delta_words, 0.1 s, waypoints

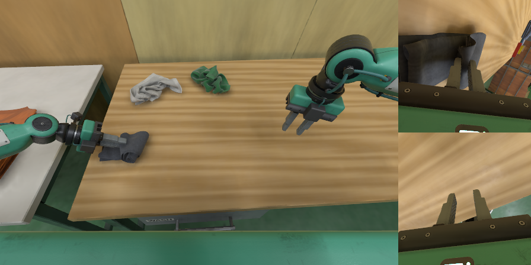R 268 387 317, -8 100 0, 95 8 -32, 30. L -267 498 341, 80 58 17, 56 -82 13, 13. Base. Head 0 52. Camera 1338, 0 79 61, 100 0 0

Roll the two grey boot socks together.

R right 0 L right 0 tipaway 0 open 12 B500500500 E500500
